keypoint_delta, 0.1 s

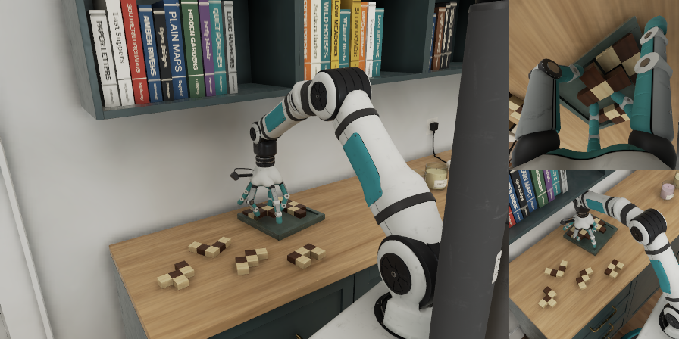R 17 508 1114, 0 100 -1, 78 1 63, 62, tips 0 -40 146, 100 -32 140, 23 31 146, -23 31 146, -89 -29 145. Base. Camera 564, -1 32 95, 100 4 0

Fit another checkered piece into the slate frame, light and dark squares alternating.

R501504500510501510487500492t500510497i500499499m501492498r499492498l500500500 B500500500
